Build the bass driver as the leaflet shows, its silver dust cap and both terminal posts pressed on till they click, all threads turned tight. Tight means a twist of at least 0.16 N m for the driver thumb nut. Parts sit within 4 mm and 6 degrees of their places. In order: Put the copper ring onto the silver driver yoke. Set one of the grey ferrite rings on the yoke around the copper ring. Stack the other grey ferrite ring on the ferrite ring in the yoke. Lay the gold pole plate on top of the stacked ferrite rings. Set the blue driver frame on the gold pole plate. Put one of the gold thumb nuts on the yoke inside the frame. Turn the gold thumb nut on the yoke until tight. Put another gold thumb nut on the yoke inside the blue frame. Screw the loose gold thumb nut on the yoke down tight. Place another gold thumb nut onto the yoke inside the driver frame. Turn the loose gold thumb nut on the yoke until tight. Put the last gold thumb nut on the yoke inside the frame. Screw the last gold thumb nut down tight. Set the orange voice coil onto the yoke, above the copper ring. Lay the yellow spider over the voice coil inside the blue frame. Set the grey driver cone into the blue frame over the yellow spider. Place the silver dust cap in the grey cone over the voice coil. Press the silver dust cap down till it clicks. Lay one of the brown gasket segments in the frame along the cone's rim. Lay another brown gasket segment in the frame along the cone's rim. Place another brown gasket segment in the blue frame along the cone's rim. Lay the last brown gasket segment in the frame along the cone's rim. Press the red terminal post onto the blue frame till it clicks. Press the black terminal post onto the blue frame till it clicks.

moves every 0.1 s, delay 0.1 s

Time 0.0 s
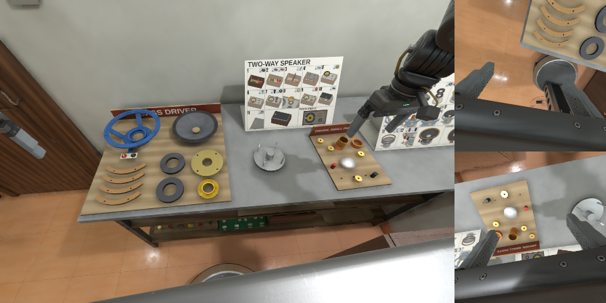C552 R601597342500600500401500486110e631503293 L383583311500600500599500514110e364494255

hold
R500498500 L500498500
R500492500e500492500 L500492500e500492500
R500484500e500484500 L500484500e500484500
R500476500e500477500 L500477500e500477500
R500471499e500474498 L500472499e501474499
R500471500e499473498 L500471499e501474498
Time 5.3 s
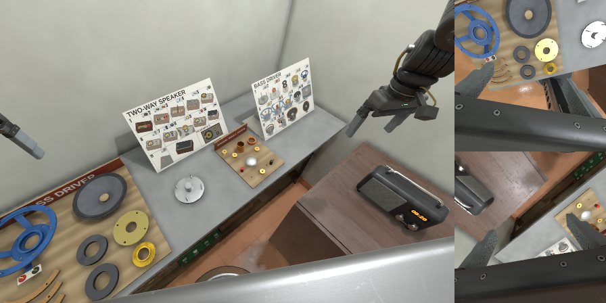C552 R601598342500600500401500486110e631503293 L382584311500600500599500514110e363494254

R502499497 B527501548
L502499499 B519501533
B508500514
R503499496 L503498499
hold
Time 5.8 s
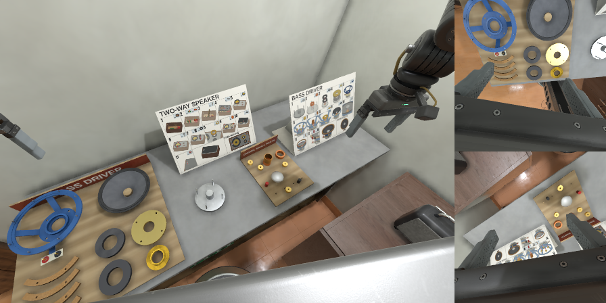C552 R601597342500600499401500486110e632503292 L383584311500600499599500514110e364494253

hold
hold
hold
L498502502
hold
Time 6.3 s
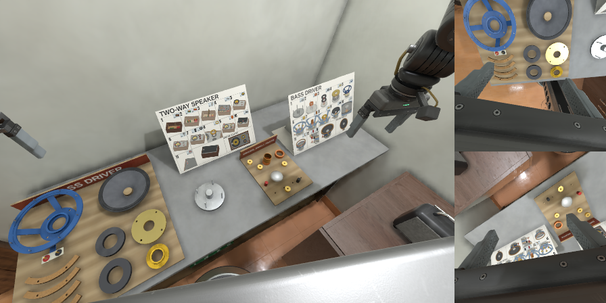C552 R601597342500600500401500486110e631504293 L383583311500600500599500514110e364494255

hold
hold
hold
hold
R500500501
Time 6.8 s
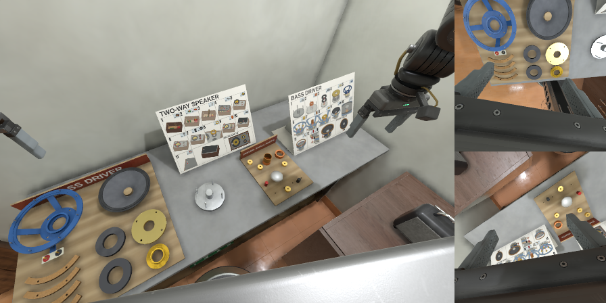C552 R601597342500600500401500486110e631503293 L383583311500600500599500514110e363494255

R505499502501502500500
R512498503503504501500
R520498505505506502500
R526499507506508503500
R533500509508510504500
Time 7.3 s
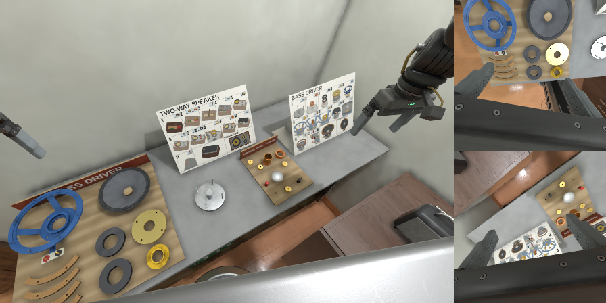C552 R605597343499600503400499490110e634505290 L383584311500600500599500514110e364494255

R539503509509512504500e525520473
R543506507509513505500e527525470
R545511506509514506500e527532470
R545518505509515507500e528542469
R543528504509515507500e525549472
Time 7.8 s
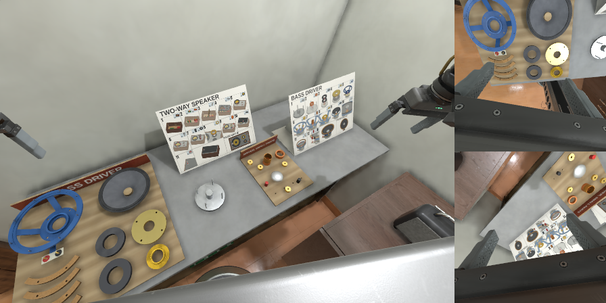C552 R624599347493598518401491509110e646516277 L383584311500600500599500514110e364494255

R538537504508515508500e522558476
R529546505506514508500e517565483
R517554507504512509500e511570491
R503561511503510509500e503573500 Le500502499
R487565516502507509500e495574509
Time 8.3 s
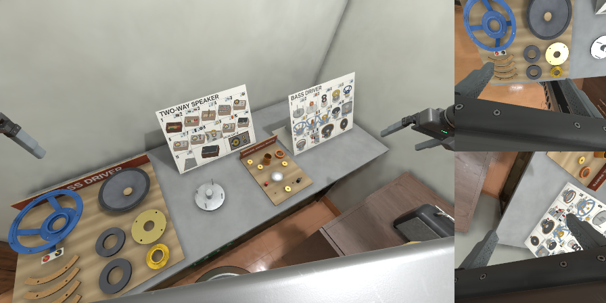C552 R640617349485594532408475530110e655544267 L383583311500600500599500514110e363494255

R473567522500504508500e486572520
R462572522497502506500e478568530
R452572523494500503500e470562538
R443566525493497500500e464552544
R436556527494494497500e458544550
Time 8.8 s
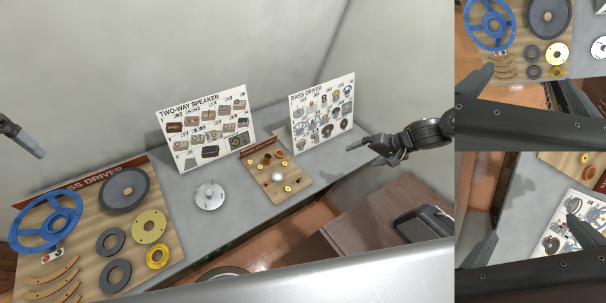C552 R627651358476592530414465537110e648578277 L383584311500600500599500514110e363494255

R432544528495491495500e454534551
R430533529495489493500e449524553
R433521530497488492500e448514552
R438512530498488490500e449506549
R443504528500487489500e451500544
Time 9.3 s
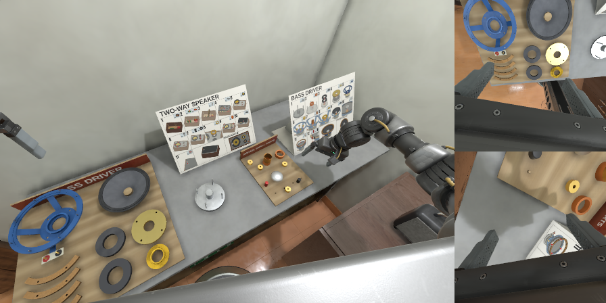C552 R595671372480596519407475526110e626594302 L383584311500600500599500514110e363494255

R450497527501488489500e454495539
R458492525502489489500e458491533
R466490522502491490500e463489528
R473489518502492491500e470489522
R480490515502494493500
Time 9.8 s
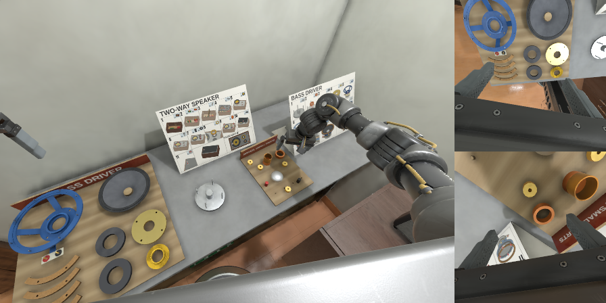C552 R573670385494598517401492508110e605591321 L383584311500600500599500514110e364494255

R486492510502495495500
R492495506
hold
hold
R500500500500500500460
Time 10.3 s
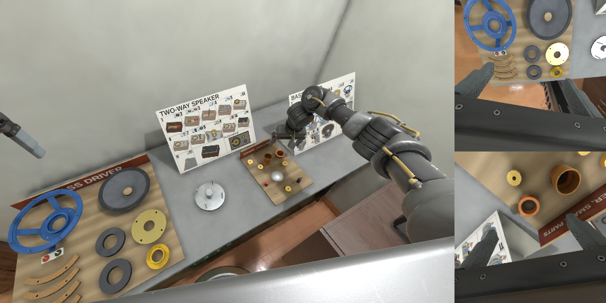C552 R566667390500598519400500500110e597588326 L383583311500600500599500514110e364494255

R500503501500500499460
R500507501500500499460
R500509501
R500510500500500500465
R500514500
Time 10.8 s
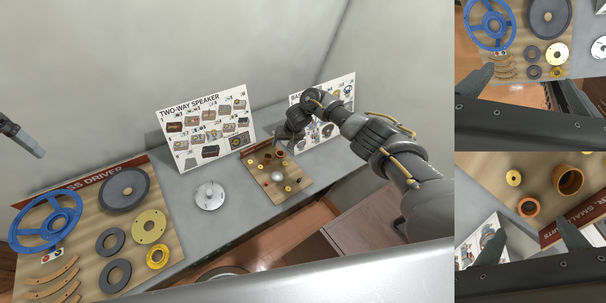C552 R566669390501598519400501501073e596589326 L383583311500600500599500514110e364494255

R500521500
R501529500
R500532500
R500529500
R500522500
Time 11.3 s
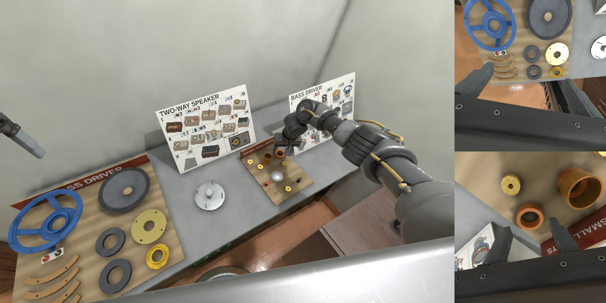C552 R566681390501598519400501500060e592593325 L383583311500600500599500514110e363494255

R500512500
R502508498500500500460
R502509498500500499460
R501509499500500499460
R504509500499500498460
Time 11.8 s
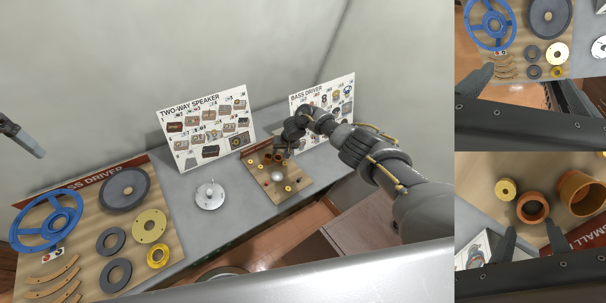C552 R565684391499598520400499500040e591595326 L383583311500600500599500514110e364494256

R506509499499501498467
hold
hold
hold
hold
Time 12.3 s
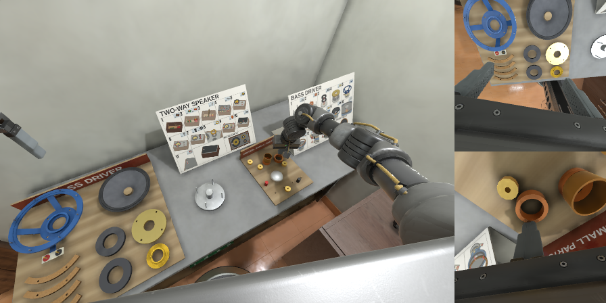C552 R566684392500598520400500501000e590595326 L383583311500600500599500514110e363494256

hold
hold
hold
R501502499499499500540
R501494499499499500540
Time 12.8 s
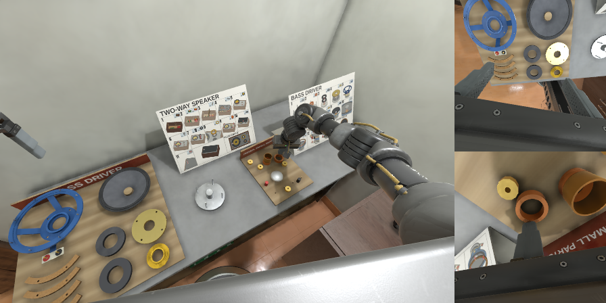C552 R566684391500598520400500501000e590595326 L383583311500600500599500514110e364494256

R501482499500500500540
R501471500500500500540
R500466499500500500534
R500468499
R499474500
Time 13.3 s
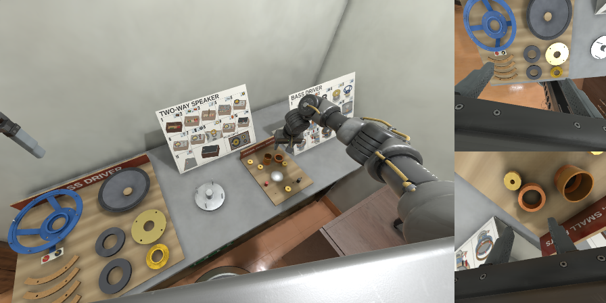C552 R566673390500598519400500500060e594592325 L383583311500600500599500514110e363494255

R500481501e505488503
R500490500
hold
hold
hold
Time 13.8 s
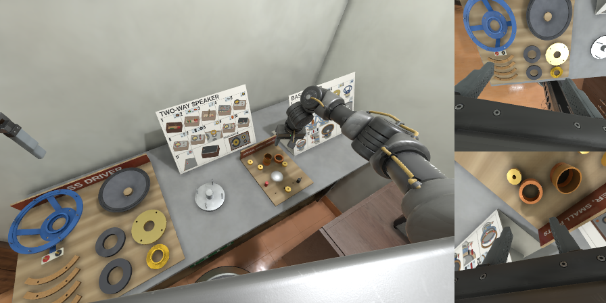C552 R566667390500598519400500500060e597588326 L383584311500600500599500514110e363494255

hold
R499504498498503500500
R498508496496505501500
R497513492494509502500
R497517489492512502500
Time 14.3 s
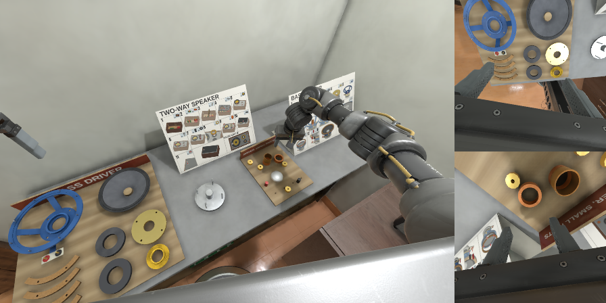C552 R566669389500599516400500505060e595588327 L383584311500600500599500514110e363494255

R496521487490514501500
R496522488489514501500
R496524491492511500500
R498526494495506500500
R499524496498503500500
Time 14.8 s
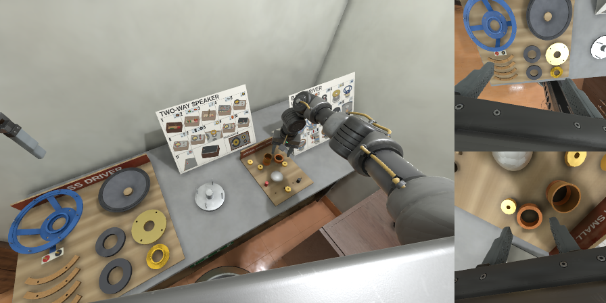C552 R564679384500600501403500525060e584590329 L383584311500600500599500514110e364494255

R500519499
R500511500
R500505500500500500460
R500502500500500500460
R500501500500500500460
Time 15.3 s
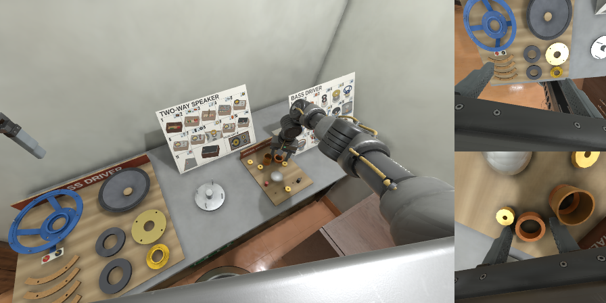C552 R564686383500600500404500527060e577592330 L383584311500600500599500514110e363494255

R500500500501500500460
R500500500500499500490
R501500500500500500490
R500500500500500500490
hold
